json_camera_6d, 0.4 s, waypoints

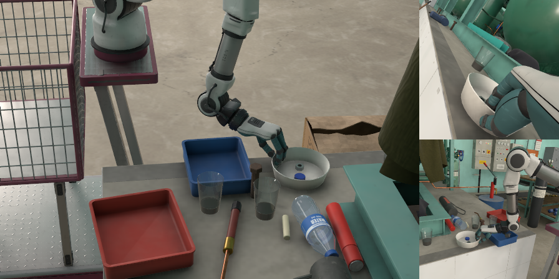R 188 50 1920, 38 87 32, 81 -15 -57, 0, tips 17 40 123, 21 54 126, 5 52 124, -13 54 121. Camera 1102, 2 -84 -54
{"arm": {"position": [0.188, 0.050, 1.920], "rotation": [0.446, -0.474, 0.759, 0.809, -0.150, -0.569], "gripper": 0.000, "thumb": [0.017, 0.040, 0.123], "index": [0.021, 0.054, 0.126], "middle": [0.005, 0.052, 0.124], "ring": [-0.013, 0.054, 0.121]}}

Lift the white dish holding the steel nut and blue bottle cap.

{"arm": {"position": [0.188, 0.048, 1.919], "rotation": [0.446, -0.475, 0.759, 0.808, -0.151, -0.569], "gripper": 0.000, "thumb": [0.020, 0.074, 0.104], "index": [0.019, 0.030, 0.114], "middle": [0.005, 0.043, 0.120], "ring": [-0.012, 0.049, 0.119]}}
